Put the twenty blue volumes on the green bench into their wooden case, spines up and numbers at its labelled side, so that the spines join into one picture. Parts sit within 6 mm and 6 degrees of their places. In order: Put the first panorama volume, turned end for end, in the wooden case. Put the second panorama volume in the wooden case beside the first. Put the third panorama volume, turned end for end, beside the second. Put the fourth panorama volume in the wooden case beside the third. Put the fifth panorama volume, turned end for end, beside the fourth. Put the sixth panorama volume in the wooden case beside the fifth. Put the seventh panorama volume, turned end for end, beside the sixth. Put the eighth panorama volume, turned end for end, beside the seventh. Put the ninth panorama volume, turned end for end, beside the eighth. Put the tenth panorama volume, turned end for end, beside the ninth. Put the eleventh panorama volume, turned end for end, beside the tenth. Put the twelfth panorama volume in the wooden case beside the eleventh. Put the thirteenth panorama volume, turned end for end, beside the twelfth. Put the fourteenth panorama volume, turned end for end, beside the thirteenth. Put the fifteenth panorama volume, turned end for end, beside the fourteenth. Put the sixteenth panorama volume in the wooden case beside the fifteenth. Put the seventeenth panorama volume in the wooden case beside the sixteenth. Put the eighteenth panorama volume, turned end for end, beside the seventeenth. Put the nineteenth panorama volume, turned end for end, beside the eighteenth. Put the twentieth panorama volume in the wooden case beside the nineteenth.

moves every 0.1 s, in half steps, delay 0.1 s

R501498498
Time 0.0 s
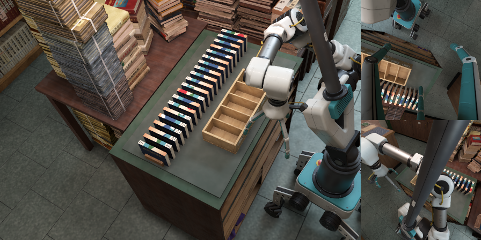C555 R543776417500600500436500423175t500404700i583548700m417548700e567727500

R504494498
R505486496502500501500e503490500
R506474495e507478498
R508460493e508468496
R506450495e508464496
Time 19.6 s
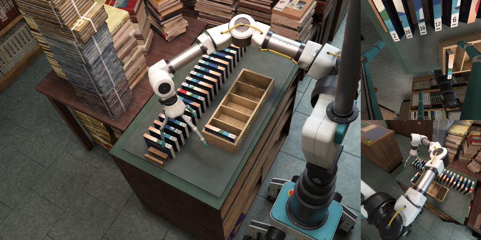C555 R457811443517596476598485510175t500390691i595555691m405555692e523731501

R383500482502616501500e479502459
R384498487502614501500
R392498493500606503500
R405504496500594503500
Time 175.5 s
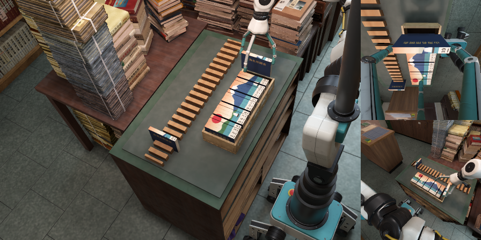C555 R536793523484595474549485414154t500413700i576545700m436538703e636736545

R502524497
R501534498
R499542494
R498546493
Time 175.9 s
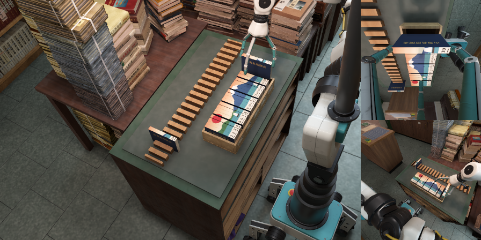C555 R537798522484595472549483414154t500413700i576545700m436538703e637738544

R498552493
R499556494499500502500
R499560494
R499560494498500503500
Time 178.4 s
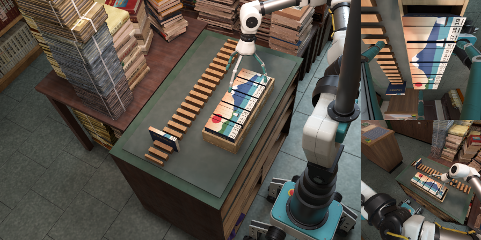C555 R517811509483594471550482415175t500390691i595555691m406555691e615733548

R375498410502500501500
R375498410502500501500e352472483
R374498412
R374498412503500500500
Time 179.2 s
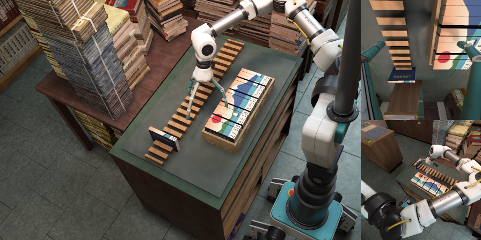C555 R471811479485595473549483415175t500390691i595555691m405555691e561726536

R374498412503500502500
R375498410503500502500
R374498412
R377498411502500501500
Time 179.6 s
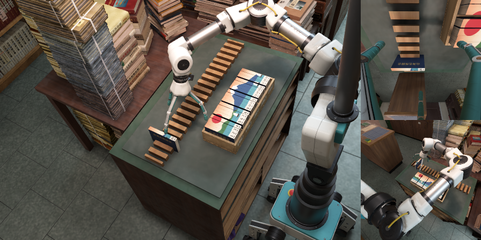C555 R448812464485595474549484414175t500390691i595555691m405555691e539727520

R386502421
R404506432502502501500
R430514450
R455522466
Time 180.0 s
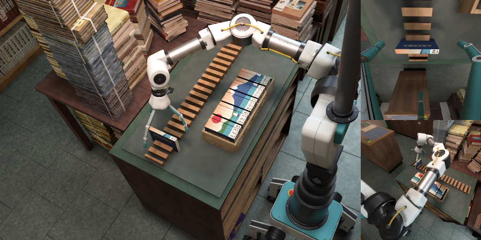C555 R430813451486596474549484414175t500390691i595555691m405555691e524733502

R478522483
R492518494502500501500
hold
R501502498
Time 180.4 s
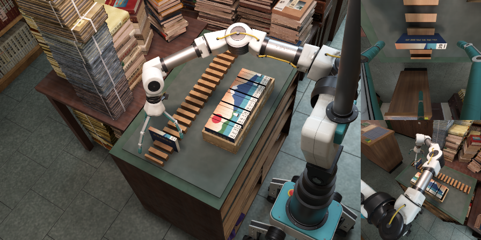C555 R427817449485596475549485414175t500390691i595555691m405555691e521735498

hold
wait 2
R502510497t500503502i497498502m502499502
R501520496t500509506i493495506m507496506
R501530496t500512507i490494507m510494507
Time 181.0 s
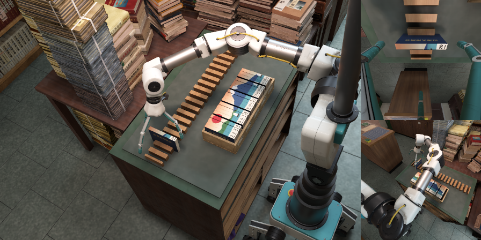C555 R427818449485596475549485414175t500392693i593554692m406554692e521736498

R500528497t500512505i490494506m511494506
R502520497t500512502i489494503m511494503
Rt500510501i490495501m509495501
Rt500512500i490495500m509494500
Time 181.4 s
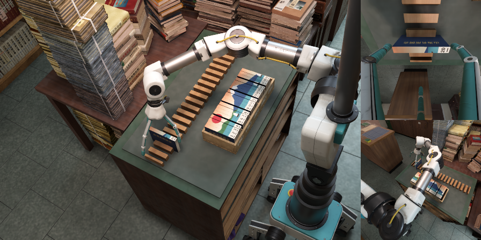C555 R427822449485596475549485414170t500409699i580546699m420546699e521739498

Rt500502501i499499501m501499501
Rt500505502i494494503m505497502
R500494497t500507503i487489505m509495504
R500488497i487490504
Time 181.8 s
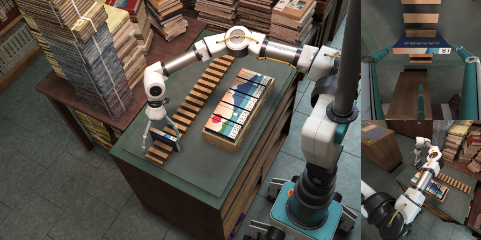C555 R427823449485596475549485414161t500413700i577546700m427542701e521738498

R500474497t500509501i488490503m507496501
R501444498t500509502i490490503
R504414498
R510384503
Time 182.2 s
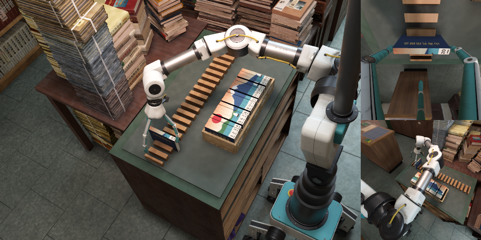C555 R427817449485596475549485414153t500414700i575546700m436537703e522734498

R522370511
R545378529i491488502e543426540
R573400546500500500500
R599432565
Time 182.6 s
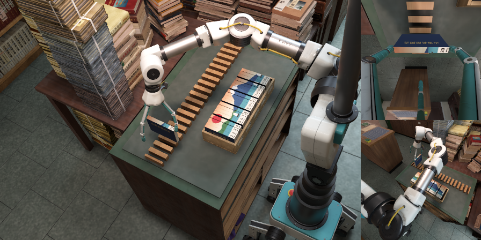C555 R431796453484596475549486414152t500414700i574546700m436537703e528721505

R616460578
R624482584
R627492587
R629496585
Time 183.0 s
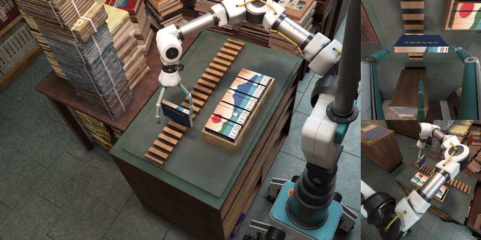C555 R452789467483595475549486414152t500414700i575546700m436537703e548716524

R627498587i492488503
R627498587e629504575
R626498586500500497500e629510565
R627496584e635514557
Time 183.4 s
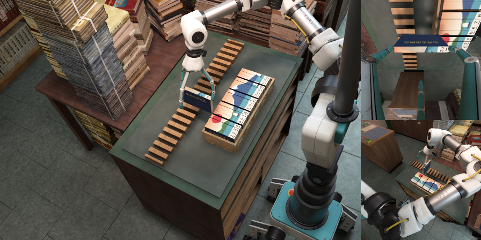C555 R475790483483595475549486414153t500414700i576545700m436537703e571716538

R627496584e638522550
R627496584e641530542
R626496586e643538533
R626496586e641540522
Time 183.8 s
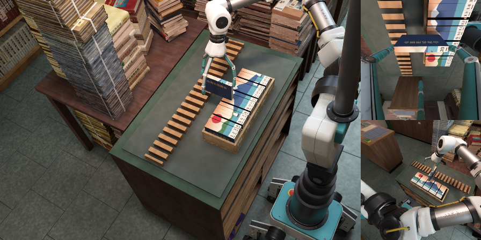C555 R497789498483595474549485414153t500414700i576545700m436537703e597721546

R627498584e642544512
R627498584e642546502
R625496583e638552494
R615498577e622552488
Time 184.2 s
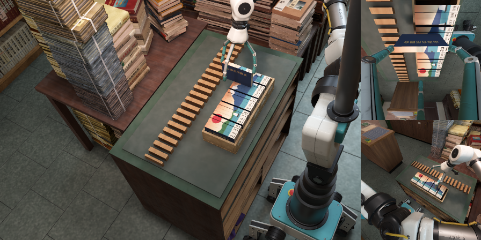C555 R520789514483595474549485414153t500414700i576545700m436537703e622729547

R599498568e602548485
R574506548501498498500
R547510531
R523512513
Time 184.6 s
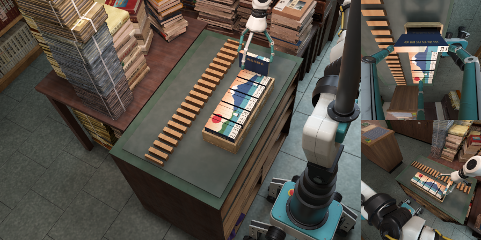C555 R537790525483595474549485414153t500414700i576545700m436537703e637736544

R508510503501500498500
hold
Ri490488503
hold
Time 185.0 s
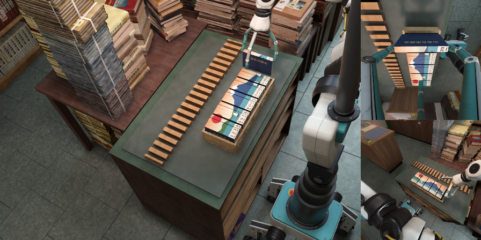C555 R539792527484595474549485414153t500414700i576545700m436537703e638737544

hold
R502490497
R502480497
R501470498498500499500
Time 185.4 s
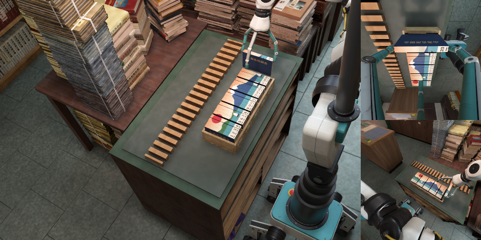C555 R539792527484595474549485414153t500414700i576545700m436537703e638737544

R502468501497500500500
R502476501496500499500
R502488501
R503500500
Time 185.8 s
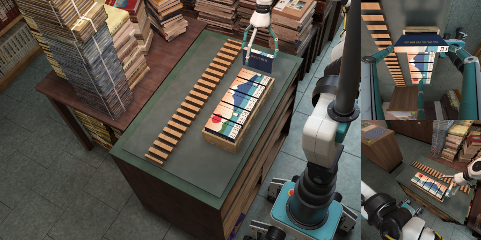C555 R539788527484595472549483415153t500414700i576545700m436537703e638736544

R501508498
R501510498500500500500
R500508497
hold
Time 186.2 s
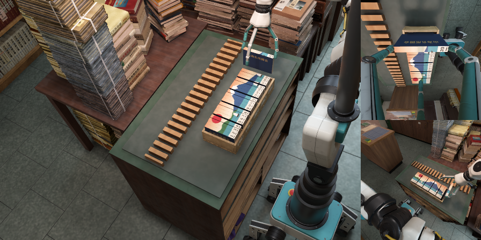C555 R539789527484595471549482415153t500414700i576545700m436537703e638737544

hold
hold
R502500497500500500500
R502508497
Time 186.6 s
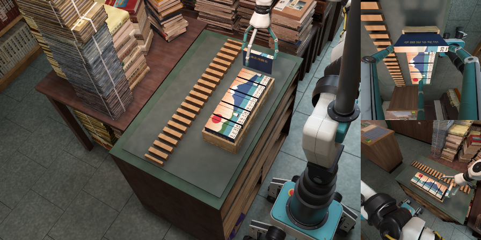C555 R539790527484595471549482415153t500414700i576545700m436537703e638737544

R501516498497500500500
R501520498496500502500
R498524496494500505500
R497526490492500507500
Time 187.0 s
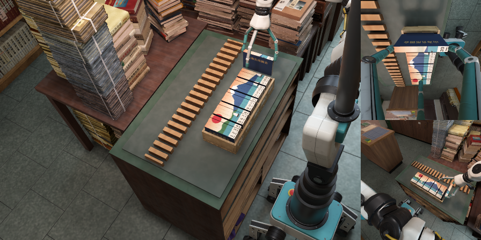C555 R539793527484594469549481415153t500414700i576545700m436537703e639739544

R497526490492500507500
R499528494495500504500
R501532496t500508501i489488503
R499536494501500498500
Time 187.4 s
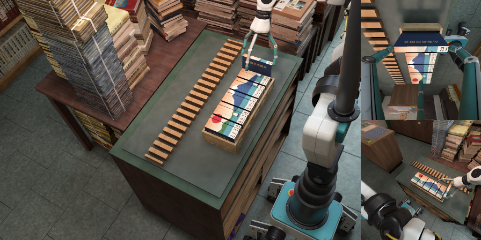C555 R538798526481592465550479416153t500414700i576545700m436537703e641741543

R498544493506500495500
R498550493509500494500
R498554493511500496500
R499554494508500496500
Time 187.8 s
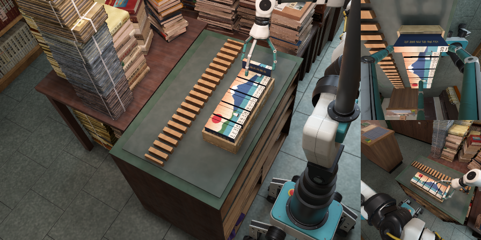C555 R538807526483593468549480415153t500413699i576545700m436537703e639741544

R499546494507500498500
R499538494
R501526496
R501514498503500500500
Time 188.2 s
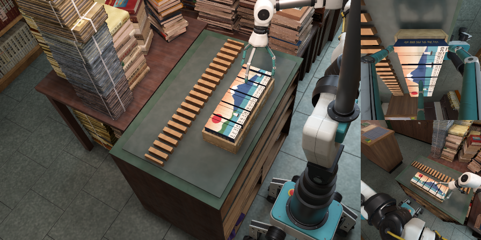C555 R538816525484594471549482415153t500413699i576545700m436537703e638742544

R501506498
R500500497
hold
hold
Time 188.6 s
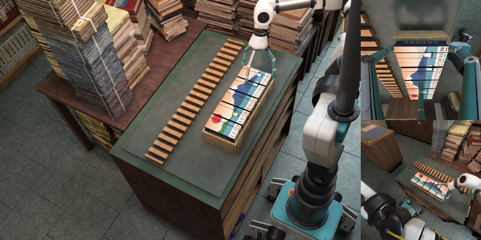C555 R538818525485595472549482415152t500413699i575545700m436537703e638742544

hold
R501500498500500500500t500504501i495494502
Rt500501500i501500500
Rt500499500i501500500m499501500
R501498496t500498500i502500500m498501500
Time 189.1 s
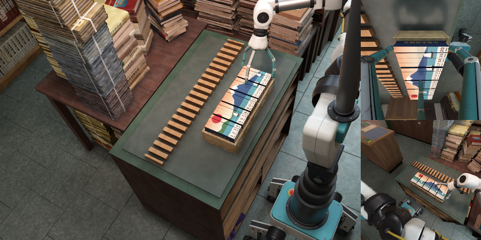C555 R538818526485595472549482415155t500412699i577546699m436537703e638742544

R501492496t500498500i502500500m497502500
R501480496t500498500i502501500m497502500
R500454497t500493500i507503499m488507499e506490499
R497428500t500488498i511506496m482511496e503486500
R485400506t500485494i514507492m479512491e489476504
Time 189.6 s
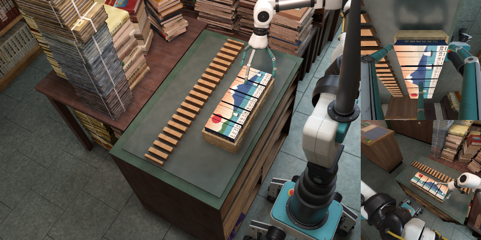C555 R538813526485595472549482415171t500405699i583548699m426542702e638741544

R471384515t500487493i512506492m483510490e469466504
R451382525i506503496m489506493e449456511
R440394532t500497498e433452512
R445420529e443462509
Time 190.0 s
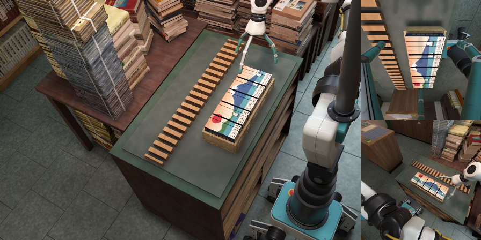C555 R532794529485595472549482415175t500390692i595555691m406554692e630734546

R459446521
R480472510
hold
hold
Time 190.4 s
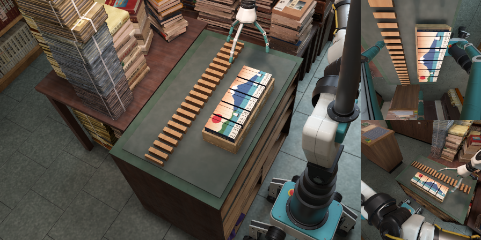C555 R526786533485595472549482415175t500390691i595555691m406554692e624730547

hold
hold
hold
hold
